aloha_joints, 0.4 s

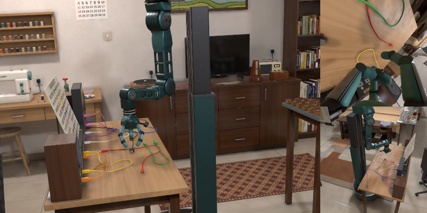R joints -44 -10 108 -1 -99 -49, 251 235 71, -3 65 -76, -3 76 65, 42, tips 0 30 106, 25 15 152, -25 14 153. Torso joints 792. Base. Camera 184 1847 628, -4 -97 -23, -100 6 -5
[-0.764, -0.171, 1.883, -0.012, -1.726, -0.856, 0.28, 0.000, 0.030, 0.106, 0.025, 0.015, 0.152, -0.025, 0.014, 0.153, 0.792, 0.000, 0.000, 0.000]

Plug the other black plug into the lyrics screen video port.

[-0.395, -0.284, 1.909, 0.000, -1.623, -1.269, 0.29, 0.000, 0.030, 0.106, 0.026, 0.015, 0.152, -0.025, 0.015, 0.153, 0.792, 0.000, 0.000, 0.000]
